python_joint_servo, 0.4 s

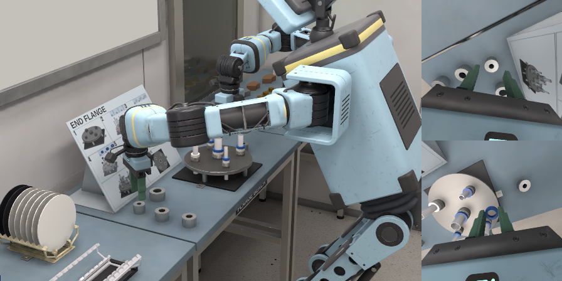R joints 122 30 -101 110 -88 80 -91, 451 -100 135, -1 1 -100, -17 -99 0, 28. L joints 117 54 -107 90 -90 73 -91, 536 356 67, -1 0 -100, 80 -60 -1, 53. Torso joints 402. Base. Camera -411 1769 908, 42 -83 -37, -90 -45 -1
right.servo_j([2.128, 0.524, -1.764, 1.916, -1.543, 1.400, -1.589])
right.gripper.move(0.028)
left.servo_j([2.042, 0.947, -1.864, 1.579, -1.571, 1.282, -1.585])
left.gripper.move(0.053)
torso.move(0.402)
base.move(0.000, 0.000, 0.000)

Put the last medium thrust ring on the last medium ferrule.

right.servo_j([2.124, 0.249, -1.704, 1.629, -1.490, 1.446, -1.602])
right.gripper.move(0.023)
left.servo_j([2.034, 0.948, -1.867, 1.581, -1.583, 1.272, -1.555])
